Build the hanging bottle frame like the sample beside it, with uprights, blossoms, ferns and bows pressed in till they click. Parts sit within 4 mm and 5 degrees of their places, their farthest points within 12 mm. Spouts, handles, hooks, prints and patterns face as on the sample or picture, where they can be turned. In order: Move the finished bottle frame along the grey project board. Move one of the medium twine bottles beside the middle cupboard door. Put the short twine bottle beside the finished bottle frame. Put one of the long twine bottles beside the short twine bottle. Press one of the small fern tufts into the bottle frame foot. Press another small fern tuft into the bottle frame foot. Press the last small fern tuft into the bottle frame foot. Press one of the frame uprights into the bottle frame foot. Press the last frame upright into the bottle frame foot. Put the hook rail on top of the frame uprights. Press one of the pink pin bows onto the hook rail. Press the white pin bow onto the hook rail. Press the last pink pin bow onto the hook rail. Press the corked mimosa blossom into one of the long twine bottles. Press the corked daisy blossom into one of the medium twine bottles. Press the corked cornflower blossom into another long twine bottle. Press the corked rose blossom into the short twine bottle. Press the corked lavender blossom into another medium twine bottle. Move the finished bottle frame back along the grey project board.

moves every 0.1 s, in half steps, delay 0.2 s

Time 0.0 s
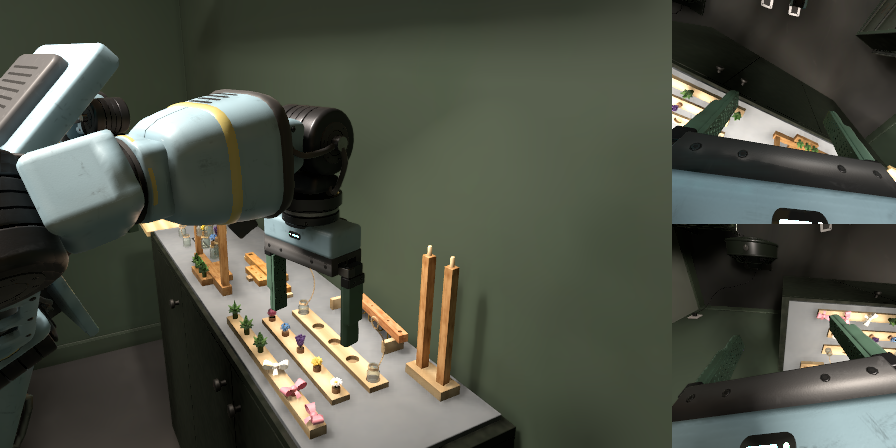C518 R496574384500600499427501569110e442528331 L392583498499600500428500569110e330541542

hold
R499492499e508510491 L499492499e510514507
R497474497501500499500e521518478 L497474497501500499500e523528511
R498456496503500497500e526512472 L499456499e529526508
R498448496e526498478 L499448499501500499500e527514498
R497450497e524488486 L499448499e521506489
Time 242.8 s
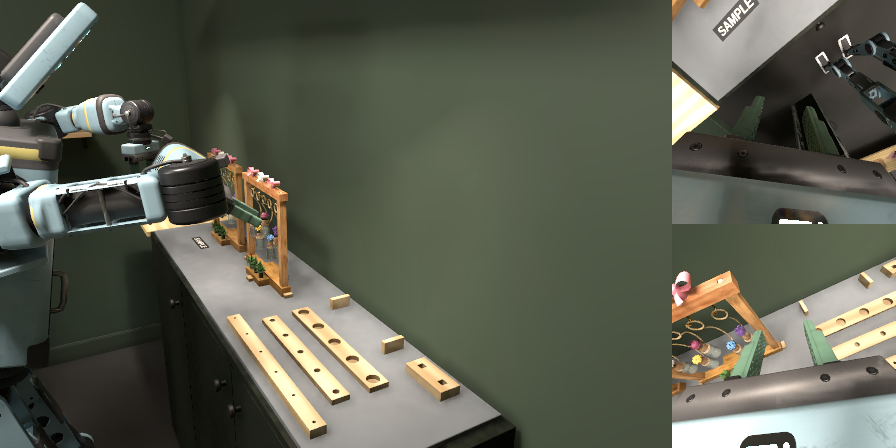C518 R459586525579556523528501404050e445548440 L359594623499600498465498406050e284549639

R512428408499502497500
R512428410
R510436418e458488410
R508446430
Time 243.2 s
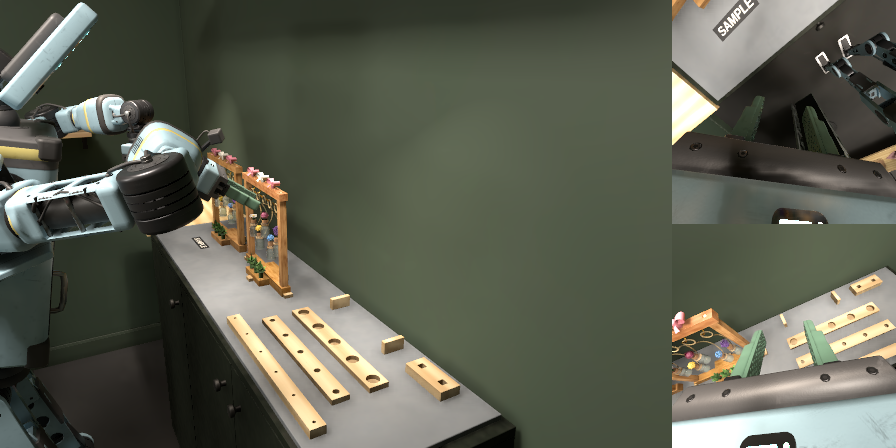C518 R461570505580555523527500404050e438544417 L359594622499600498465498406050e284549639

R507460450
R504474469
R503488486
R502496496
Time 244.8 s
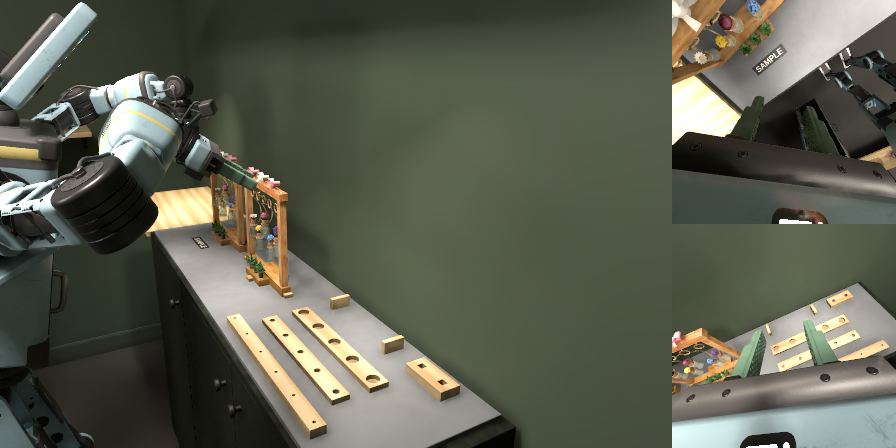C518 R463559490580556523527501404050e431544404 L391574639498600498463497407050e316534635

L575478537502546496500
L558492531503554499500
L545502527503556499500
R500500500 L538504521504552497500
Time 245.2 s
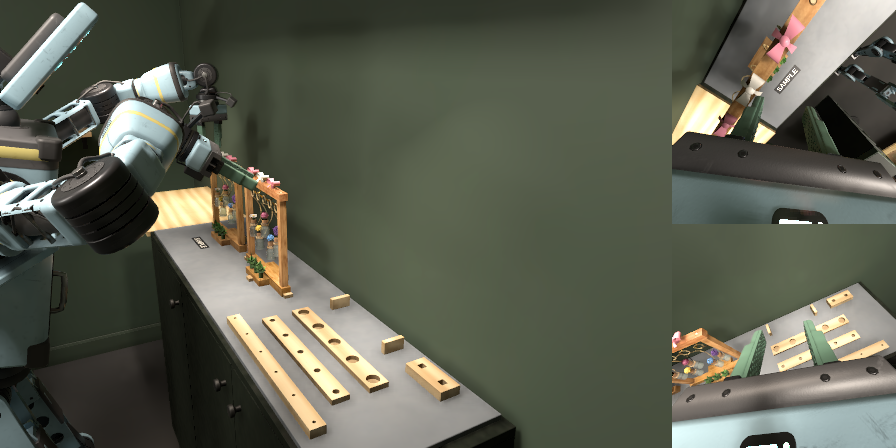C518 R463559490580556523527501404050e431544404 L408568647499600499436498423050e336533628

L529504514504540497500
L518502509501528498500
L510500507500514500500
hold
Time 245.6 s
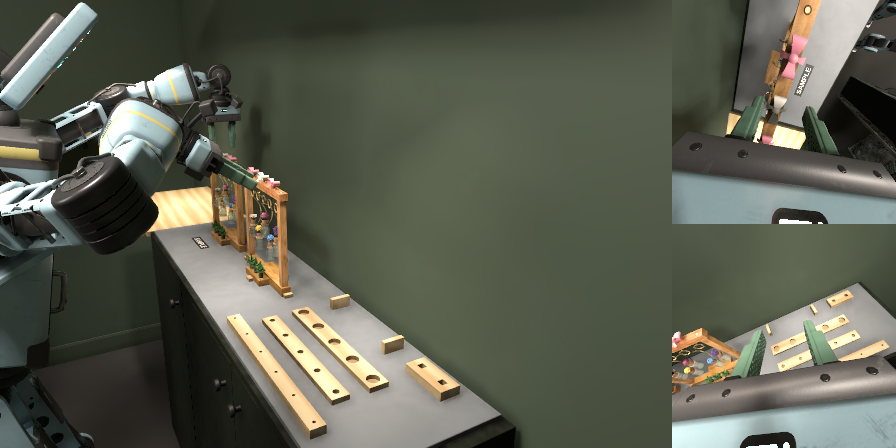C518 R463559490580556523527501404050e431544404 L414569650500600500415500447050e345534623

L500502500
L498502499501500498500
L500500500
L500500500500500500500
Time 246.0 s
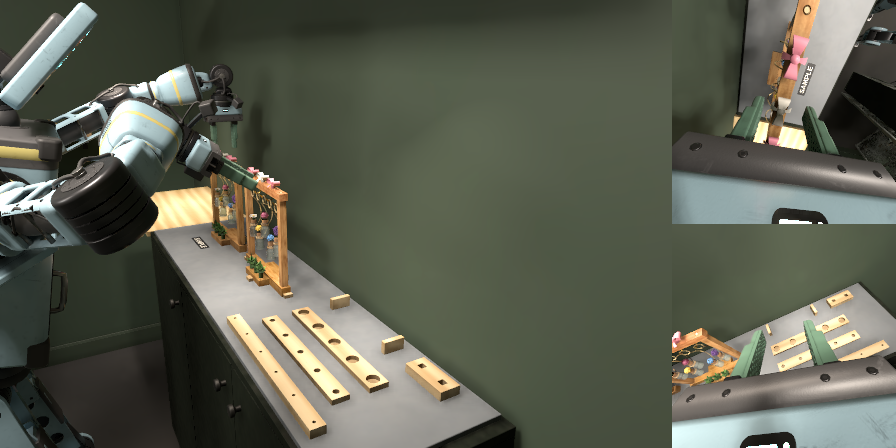C518 R463559490580556523527501404050e431544404 L415569651500600500414500449050e345534623

L500510500
L500522500
L499534502500502500500
L499540502
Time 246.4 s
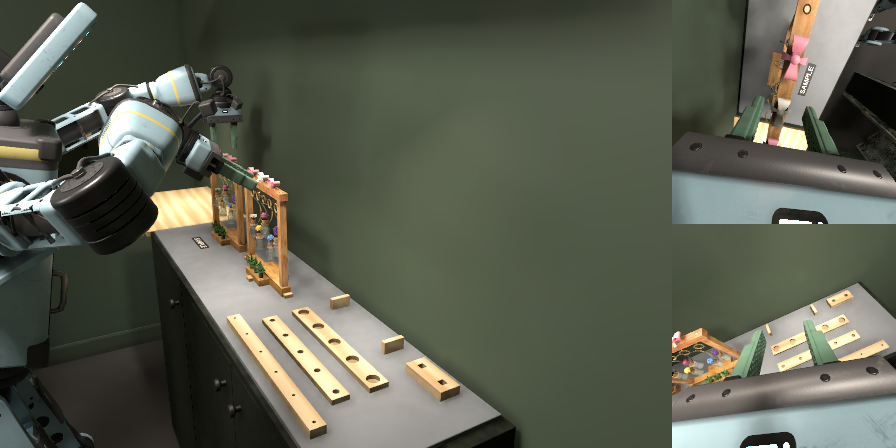C518 R463559490580556523527501404050e431544404 L415571651500600500414500449050e345535624

L499540502
L502538501
L500532500
L500528500
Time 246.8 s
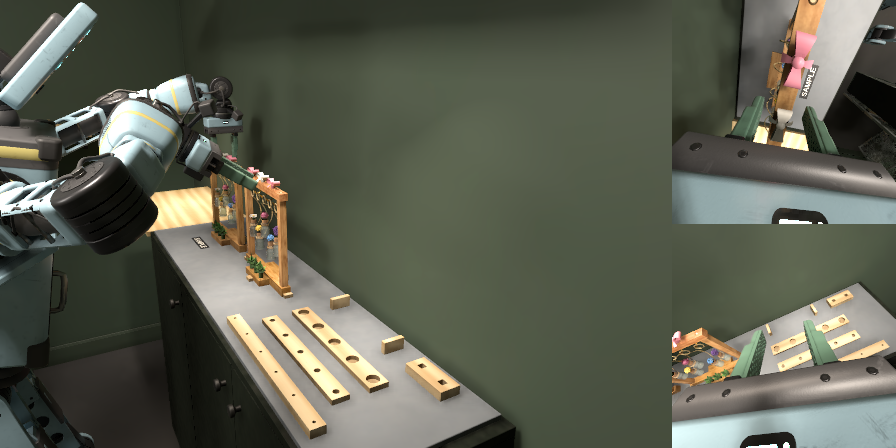C518 R463559490580556523527501404050e431544404 L415580651500600500414500450050e343539627

L500520500
L500508500
hold
hold
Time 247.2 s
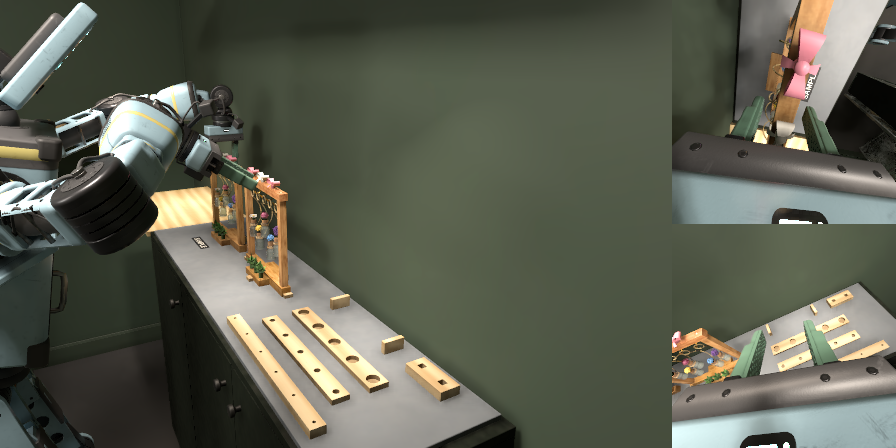C518 R463558490580556523527501404050e431544404 L415584651500600500414500450050e342541628

L500500500500500500460
L500500500500500500460
L500500500500500500460
L500500500500500500468
hold
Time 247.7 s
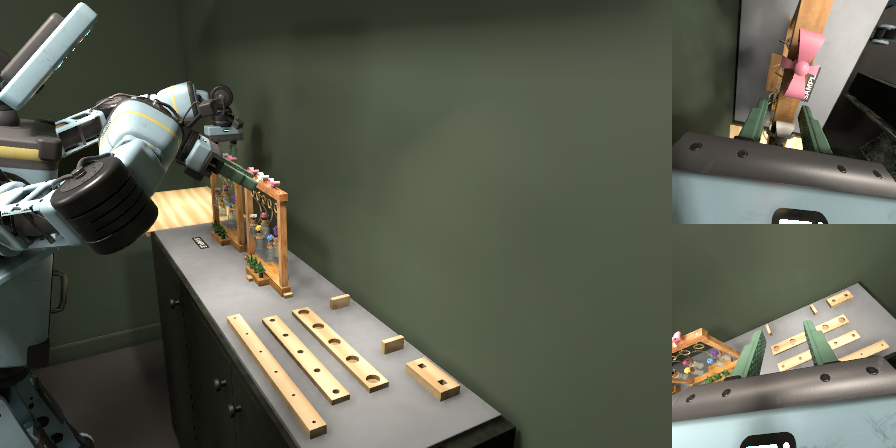C518 R463559490580556523527501404050e431544404 L415584651500600500414500450025e342541628

hold
hold
hold
L500496500
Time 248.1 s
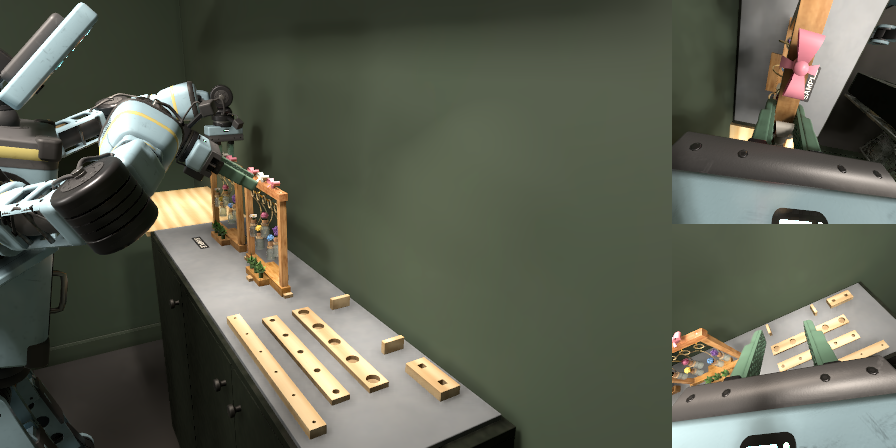C518 R463559490580556523527501404050e431544404 L415584651500600500414500450021e342541628

L500490500
L500482500
L501476498
L497472487e498478495
L495470470
L489478445502500501500
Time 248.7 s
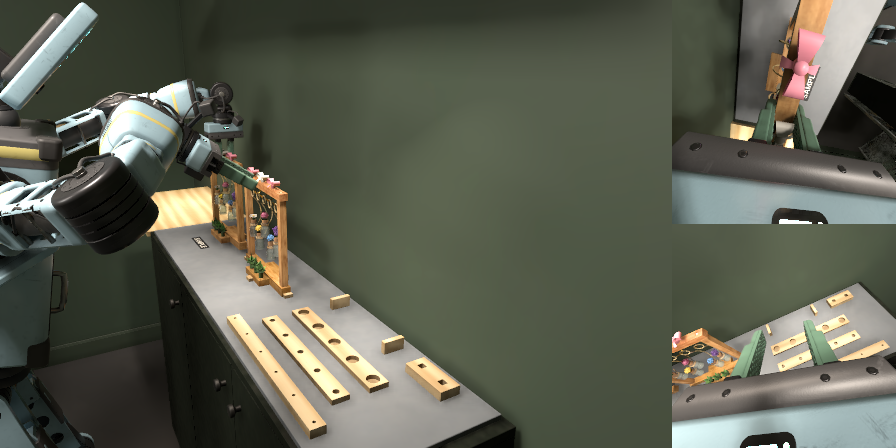C518 R463558490580556523527501404050e431544404 L415581651500600500414500449021e342538627

L486492421
L483498409
L481498403
L482496402500502500500
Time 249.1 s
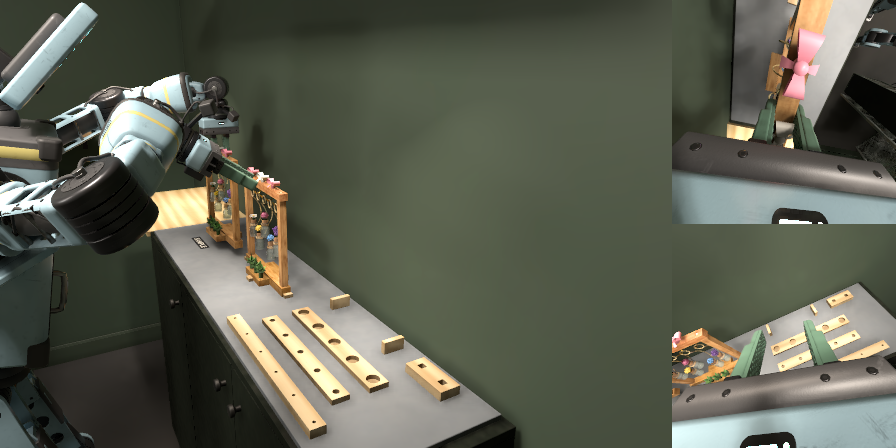C518 R463558490580556523527501404050e431544404 L412578637500600500414500449021e335535629

L485496401
L491498402
L500498402e516484486
L512498401e529480477
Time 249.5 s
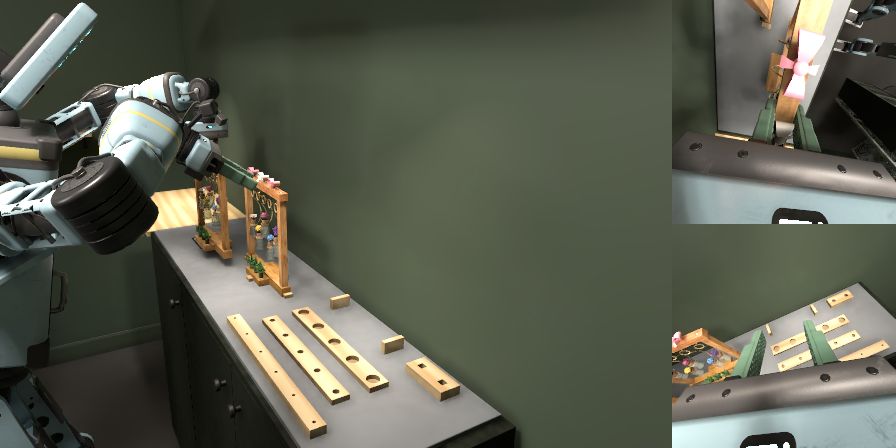C518 R463558490580556523527501404050e431544404 L408578616500600500413500450021e333533629

L520498402e539482470
L528498404e549486464
L533496407e552486459
L531500415e550488458
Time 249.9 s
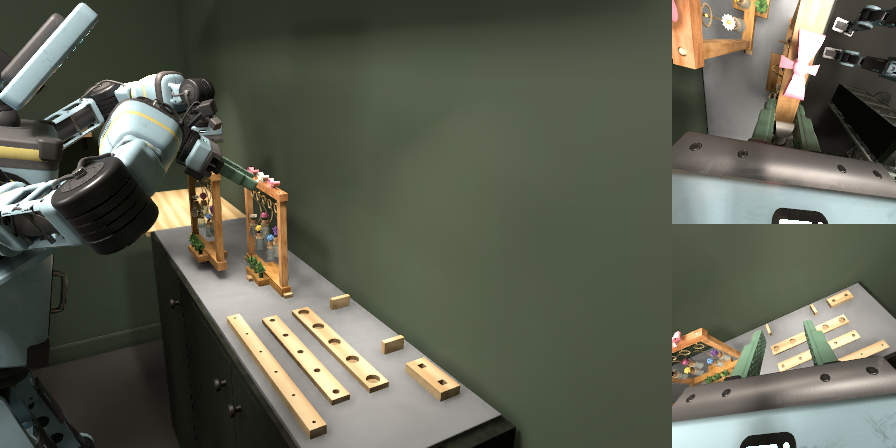C518 R463558490580556523527501404050e431544404 L411578594500600500413500450021e341530623

L529500428e544492461
L521506453e531498473
L511516474e518504487
L503522490e509506496
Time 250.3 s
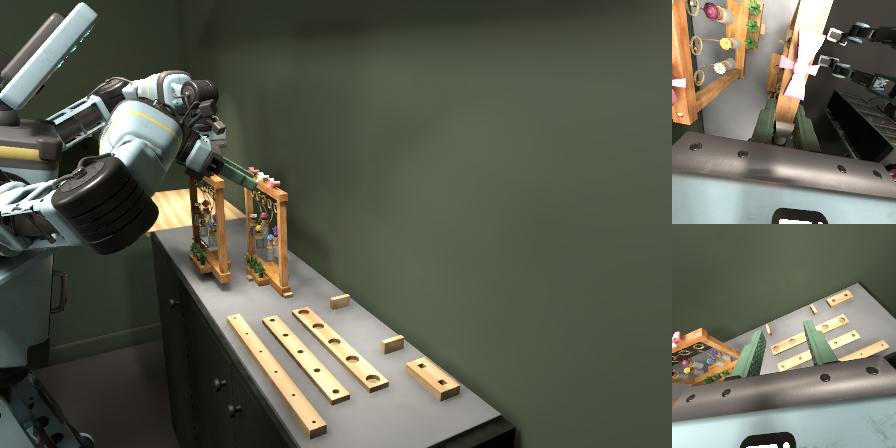C518 R463559490580556523527501404050e431544404 L418578577500600500413500450021e351528615

L500520496
L500512500
hold
hold
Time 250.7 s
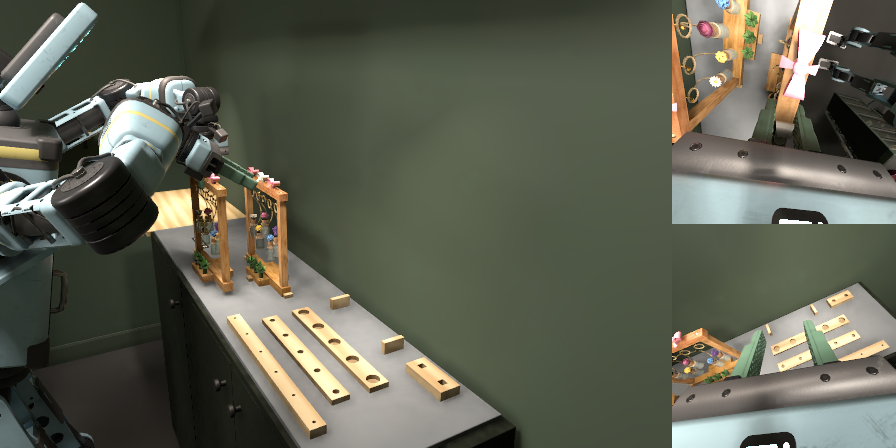C518 R463559490580556523527501404050e431544404 L418583574500600500413500450021e352530615

hold
L500500500
L500504500
L500508500
L498510499
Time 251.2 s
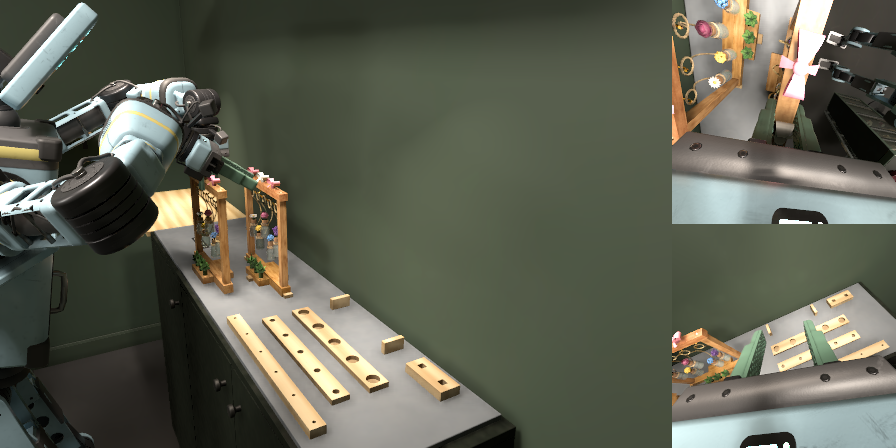C518 R463559490580556523527501404050e431544404 L418584575500600500413500450021e352530615

L498510499
L500498500
hold
hold
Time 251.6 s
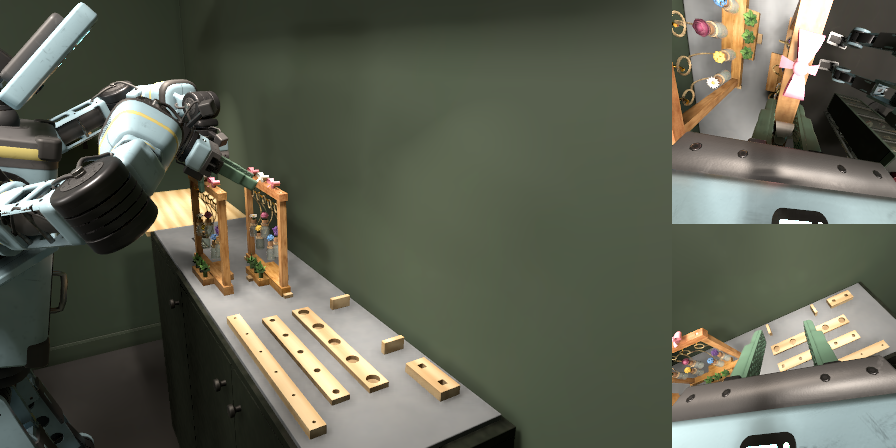C518 R463559490580556523527501404050e431544404 L418585575500600500413500450021e352531615

hold
hold
hold
hold
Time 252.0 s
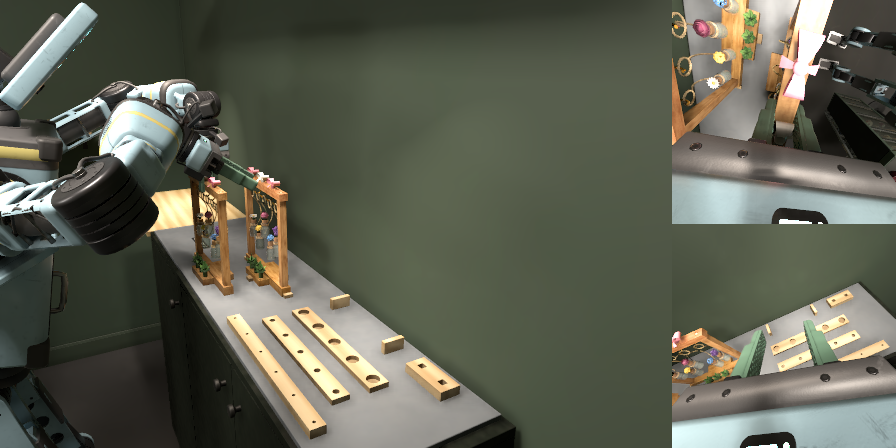C518 R463559490580556523527501404050e431544404 L418584575500600500413500450021e352530615

L500500500500500500528
hold
hold
hold
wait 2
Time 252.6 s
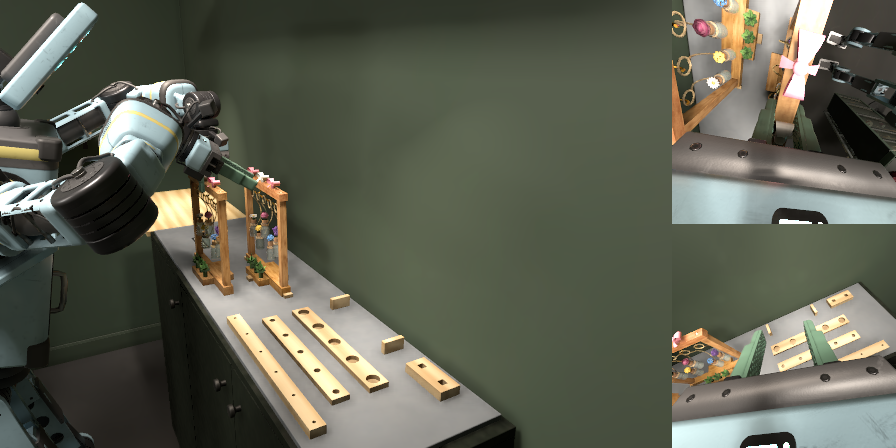C518 R463558490580556523527501404050e431544404 L418584575500600500413500450028e352531615

hold
hold
L500498500
L500488500
L500474500
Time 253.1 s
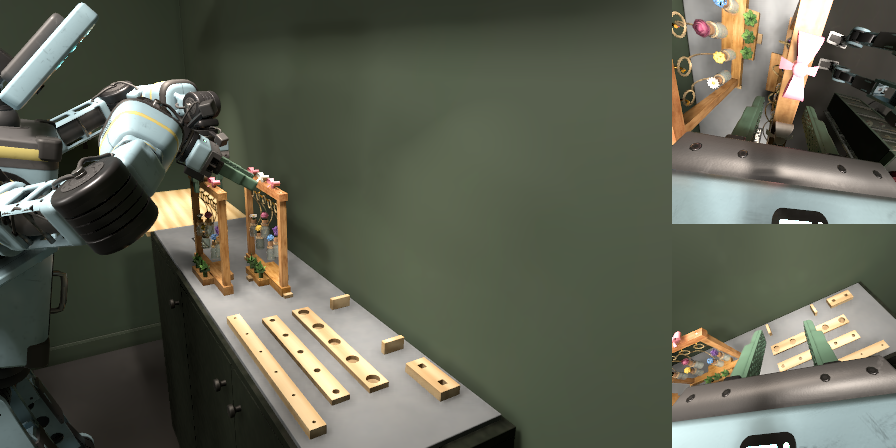C518 R463559490580556523527501404050e431544404 L418584575500600500413500450049e352530615

L498454499
L498438499
L500428500
L500426500
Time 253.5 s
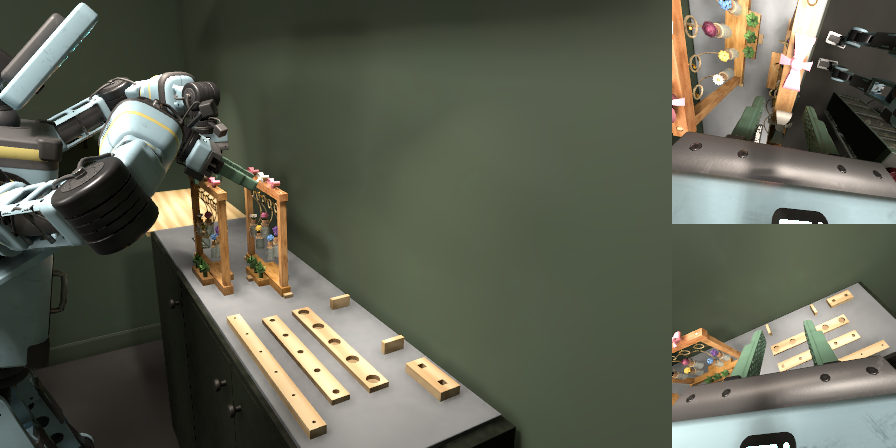C518 R463559490580556523527501404050e431544404 L418575575500600500413500450049e352527614

L500426500
L499432497
L500448500500502500500
L500466500
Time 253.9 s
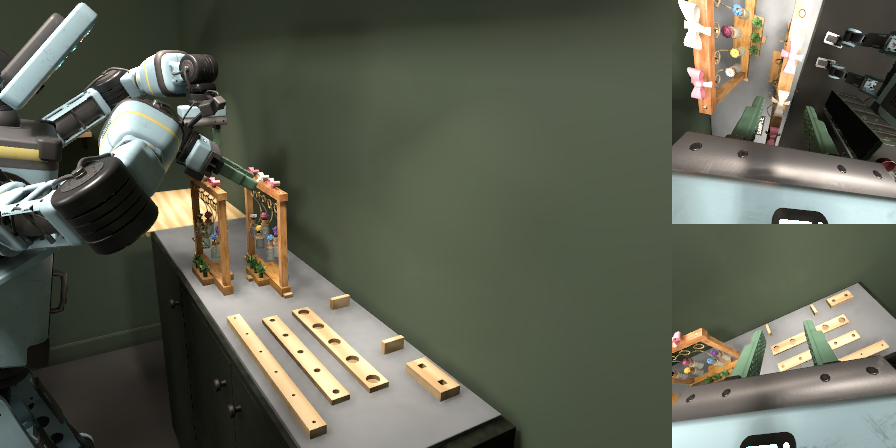C518 R463559490580556523527501404050e431544404 L418559575500600500413500450049e351521610

L500484500
hold
hold
hold
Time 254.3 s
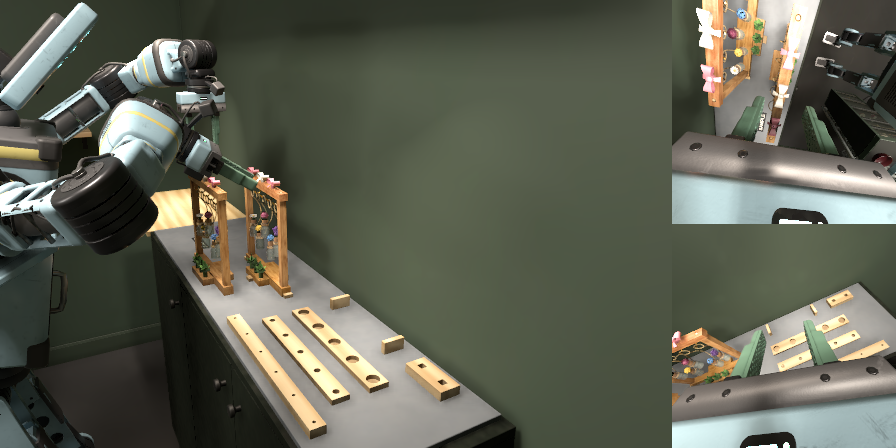C518 R463559490580556523527501404050e431544404 L418554575500600500413500451049e351519608

hold
hold
hold
hold
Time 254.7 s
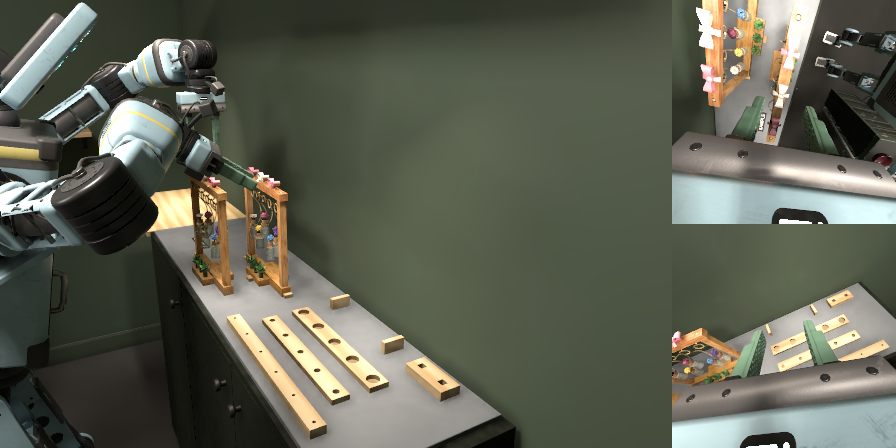C518 R463559490580556523527501404050e431544404 L418554575500600500413500451049e351519608

hold
hold
hold
hold
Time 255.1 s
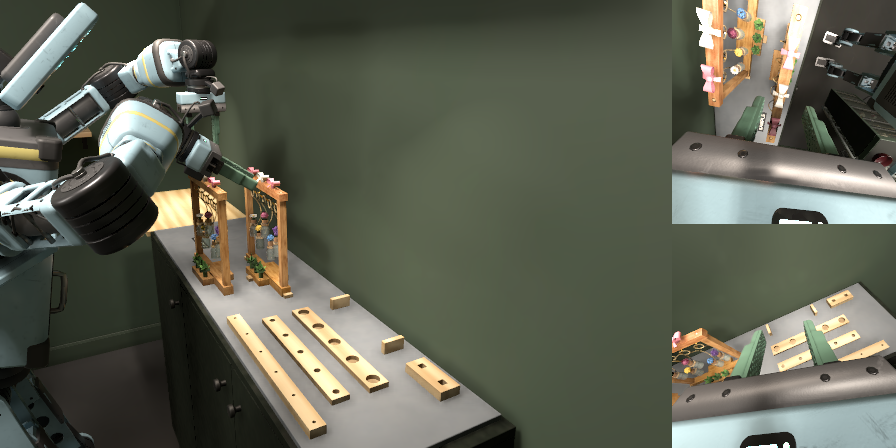C518 R463559490580556523527501404050e431544404 L418554575500600500413500451049e351519608

done
